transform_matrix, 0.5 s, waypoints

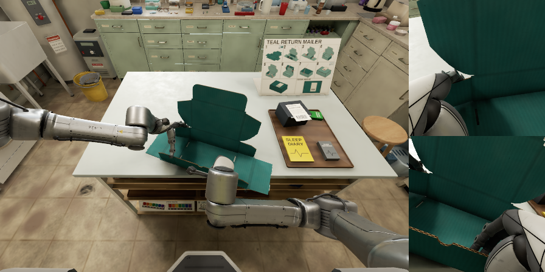R 444 -31 847, 11 23 -97, 89 -46 -1, 40, tips 14 22 134, 25 79 135, 6 79 135, -11 79 132. L 587 96 848, -31 -44 -84, -95 22 24, 104, tips 6 40 114, 25 -142 111, 7 -143 113, -11 -144 108. Base. Head 0 50. Camera 130 3 1452, 64 0 -77, 0 -100 0
right matrix: 0.450 0.886 0.110 0.444 0.856 -0.463 0.229 -0.031 0.254 -0.009 -0.967 0.847; gripper: 0.040; thumb: 0.014 0.022 0.134; index: 0.025 0.079 0.135; middle: 0.006 0.079 0.135; ring: -0.011 0.079 0.132
left matrix: -0.082 -0.946 -0.314 0.587 -0.872 0.220 -0.437 0.096 0.483 0.238 -0.843 0.848; gripper: 0.104; thumb: 0.006 0.040 0.114; index: 0.025 -0.142 0.111; middle: 0.007 -0.143 0.113; ring: -0.011 -0.144 0.108
base: 0.000 0.000 0.000
head: 0.000 0.874

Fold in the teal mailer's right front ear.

right matrix: 0.312 0.914 0.261 0.424 0.916 -0.362 0.175 -0.136 0.254 0.184 -0.949 0.853; index: 0.025 0.078 0.135; middle: 0.006 0.078 0.135
left matrix: -0.097 -0.955 -0.281 0.589 -0.867 0.220 -0.448 0.095 0.489 0.200 -0.849 0.840; gripper: 0.103; thumb: 0.006 0.034 0.119; index: 0.025 -0.142 0.112; middle: 0.007 -0.142 0.112
head: -0.001 0.873
